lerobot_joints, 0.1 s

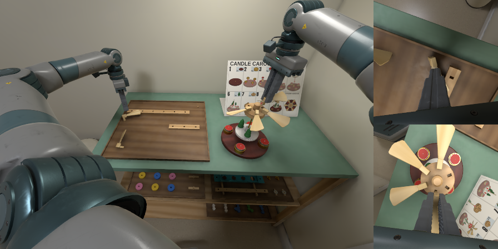R joints 101 -13 -83 39 -86 101 89, 699 139 241, 0 0 -100, 58 81 0, 11. L joints -43 90 41 82 -86 93 -32, 409 732 72, -9 -9 -99, 40 91 -11, 0. Torso joints 657. Base. Head 40 43. Camera 118 58 567, 56 47 -68, 64 -77 0
{"right_j1.pos": 101.3, "right_j2.pos": -13.1, "right_j3.pos": -83.3, "right_j4.pos": 39.1, "right_j5.pos": -86.1, "right_j6.pos": 100.6, "right_j7.pos": 88.8, "right_grip.pos": 9, "left_j1.pos": -43.3, "left_j2.pos": 89.5, "left_j3.pos": 40.6, "left_j4.pos": 81.7, "left_j5.pos": -85.9, "left_j6.pos": 92.7, "left_j7.pos": -32.5, "left_grip.pos": 0, "t1.pos": 657.1, "forward.pos": 0.0, "left.pos": 0.0, "turn_left.pos": 0.0, "pan.pos": 40.0, "tilt.pos": 42.9}

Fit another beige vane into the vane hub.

{"right_j1.pos": 101.2, "right_j2.pos": -13.2, "right_j3.pos": -83.3, "right_j4.pos": 38.9, "right_j5.pos": -86.2, "right_j6.pos": 100.5, "right_j7.pos": 88.7, "right_grip.pos": 0, "left_j1.pos": -42.7, "left_j2.pos": 86.3, "left_j3.pos": 40.7, "left_j4.pos": 90.0, "left_j5.pos": -92.9, "left_j6.pos": 87.9, "left_j7.pos": -29.8, "left_grip.pos": 0, "t1.pos": 657.2, "forward.pos": 0.0, "left.pos": 0.0, "turn_left.pos": 0.0, "pan.pos": 40.0, "tilt.pos": 42.9}
